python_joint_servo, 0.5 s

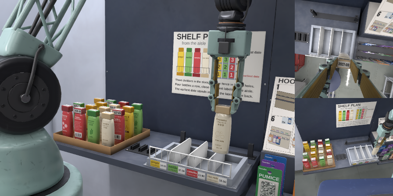R joints 21 25 115 2 40 -22, 638 -232 261, 0 2 -100, 0 -100 -2, 48. Torso joints 160. Base. Camera -308 -500 453, 84 51 -18, 52 -86 2
arm.servo_j([0.373, 0.433, 2.009, 0.027, 0.701, -0.391])
arm.gripper.move(0.048)
torso.move(0.160)
base.move(0.000, 0.000, 0.000)

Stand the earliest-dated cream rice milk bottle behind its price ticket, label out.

arm.servo_j([0.372, 0.441, 2.011, 0.003, 0.689, -0.372])
arm.gripper.move(0.042)
